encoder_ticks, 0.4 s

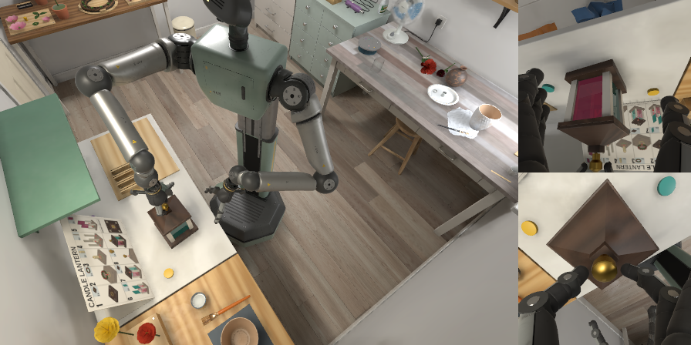R joints 105 18 -127 96 -56 11 -42, 525 -106 1044, -2 0 -100, -87 -49 1, 36, tips 0 -28 145, 23 101 131, 0 26 146, -23 100 132. L joints 24 41 -57 124 -55 -53 -14, 404 47 969, 35 -37 -86, 76 65 4, 126, tips 0 76 145, 23 -74 147, 0 -74 147, -23 -74 147. Torso joints 923. Base. Camera 819 434 2105, -49 -21 -84, -44 90 3
3238,2250,598,3144,1412,2176,1568,36,0,-28,145,23,101,131,0,26,146,-23,100,132,2320,2513,1395,3457,1425,1450,1890,126,0,76,145,23,-74,147,0,-74,147,-23,-74,147,923,0,0,2048

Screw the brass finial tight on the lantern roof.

3239,2248,599,3146,1407,2177,999,36,0,-28,145,23,103,129,0,25,146,-23,102,130,2320,2513,1396,3458,1422,1450,1893,126,0,76,145,23,-74,147,0,-74,147,-23,-74,147,922,0,0,2048
